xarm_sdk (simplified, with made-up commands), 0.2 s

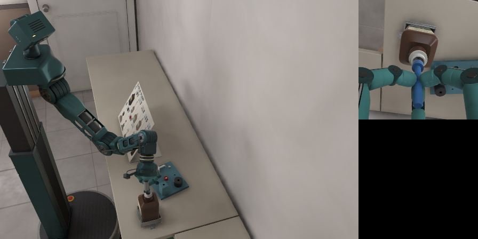R 471 -348 240, 0 0 -100, 15 99 0, 5, tips 0 -12 136, 9 5 136, -9 5 136. Base. Camera 463 -1207 1377, 12 75 -66, 99 -13 3
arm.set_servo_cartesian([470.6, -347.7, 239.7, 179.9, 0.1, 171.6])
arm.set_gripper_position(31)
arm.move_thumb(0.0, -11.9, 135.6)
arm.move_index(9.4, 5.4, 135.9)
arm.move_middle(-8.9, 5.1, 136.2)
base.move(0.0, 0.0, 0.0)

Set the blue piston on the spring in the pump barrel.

arm.set_servo_cartesian([471.7, -346.0, 229.8, 179.8, 0.0, 171.7])
arm.set_gripper_position(0)
arm.move_thumb(0.0, -8.7, 133.7)
arm.move_index(3.8, 2.4, 132.0)
arm.move_middle(-3.2, 2.1, 132.3)
base.move(0.2, 0.0, 0.0)
